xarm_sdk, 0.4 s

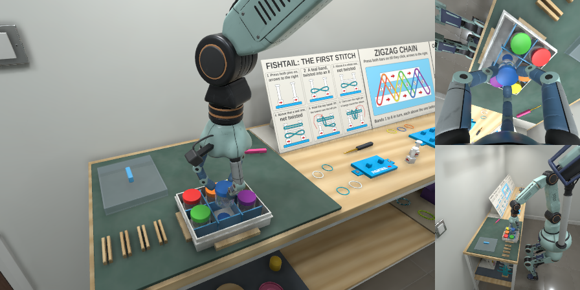R 324 158 107, 1 0 -100, 100 1 1, 37, tips 0 -27 146, 22 13 146, -23 13 146. Base. Camera -40 334 440, 79 -35 -51, -41 -91 0
arm.set_servo_cartesian([324.3, 157.6, 107.2, 179.4, 0.1, 90.4])
arm.set_gripper_position(221)
arm.move_thumb(0.0, -26.9, 146.1)
arm.move_index(22.5, 13.1, 145.9)
arm.move_middle(-22.9, 13.1, 145.8)
base.move(0.0, 0.0, 0.0)

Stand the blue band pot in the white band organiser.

arm.set_servo_cartesian([324.4, 157.1, 101.0, 179.6, 0.0, 90.2])
arm.set_gripper_position(132)
arm.move_thumb(0.0, -19.1, 143.4)
arm.move_index(12.4, 7.6, 141.6)
arm.move_middle(-12.9, 7.6, 141.6)
base.move(-0.1, 0.1, 0.0)
